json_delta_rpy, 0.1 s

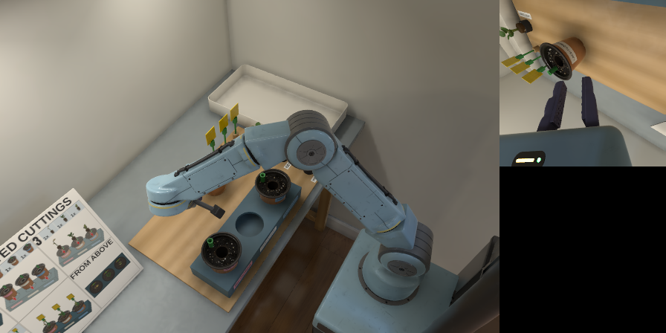R 575 167 953, 14 -56 -82, -23 79 -57, 24. Base. Camera 114 556 1797, 37 -50 -78, -83 -55 -4

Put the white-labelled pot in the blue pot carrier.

{"arm": {"position": {"x": 9.4, "y": -9.4, "z": -5.1}, "rotation": {"roll": 0.3, "pitch": 0.3, "yaw": -1.4}}}
